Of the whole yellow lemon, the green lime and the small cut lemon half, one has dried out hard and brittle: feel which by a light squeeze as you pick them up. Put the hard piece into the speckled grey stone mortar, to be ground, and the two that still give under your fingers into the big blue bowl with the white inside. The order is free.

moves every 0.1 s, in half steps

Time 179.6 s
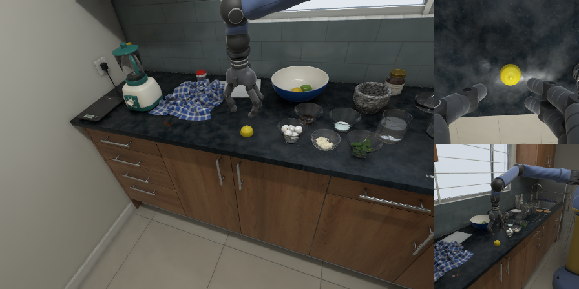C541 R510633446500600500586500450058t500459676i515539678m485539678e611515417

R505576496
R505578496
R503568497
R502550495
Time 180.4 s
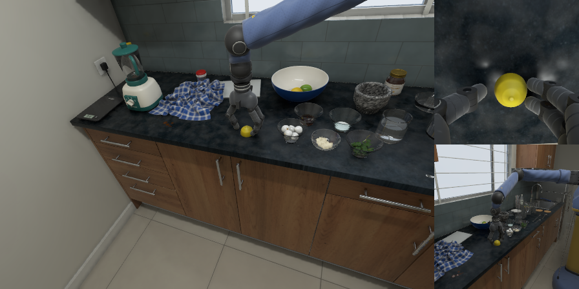C541 R511654446500600500586500450058t500459676i515539678m485539678e608525417

hold
Rt500504500i500495500m500495500
hold
Rt500504500i500495500m500495500
Rt500504500i500495500m500495500
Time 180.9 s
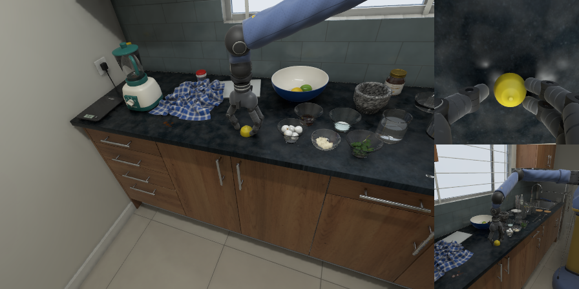C541 R511654446500600500586500450050t500463676i515535678m485535678e608525417

Rt500504500i500495500m500495500
Rt500504500i500495500m500495500
Rt500504500i500495500m500494500
Rt500504500i500495500m500494500
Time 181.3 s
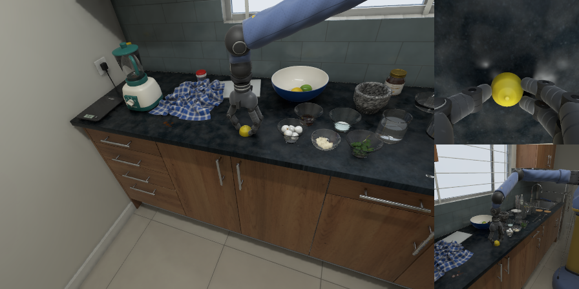C541 R511654446500600500586500450040t500467676i515530678m485530678e608525417

Rt500499500i500495500m500499500
Rt500502499i500498499m500498499
R501498497t500503499i500499499
Rt500505499m500498499
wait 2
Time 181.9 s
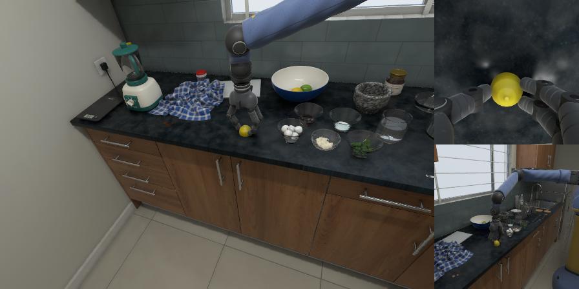C541 R511654446500600500586500450038t500468676i515528678m485528678e608525417

Rt500505499i500496499m500496499
Rt500506499i500495499m500495499
hold
Rt500507499i500495499m500495499
hold
Rm500495499
Ri500495499
Rt500507498
R503492497m500494499
R503472497i500494499
R501444497
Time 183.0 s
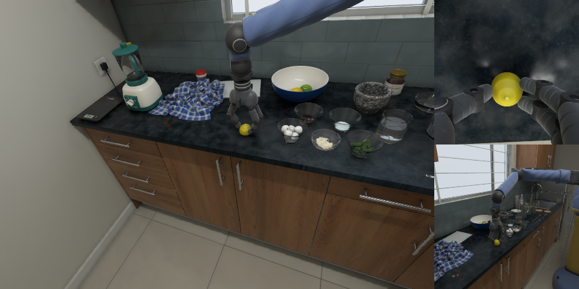C541 R511651446500600500586500450037t500469676i515528678m485528678e609524417

R501412497
R508392497t500507498i500494498e513454500
R525388499500500500500e531454504
R546396503501500504500e557460509
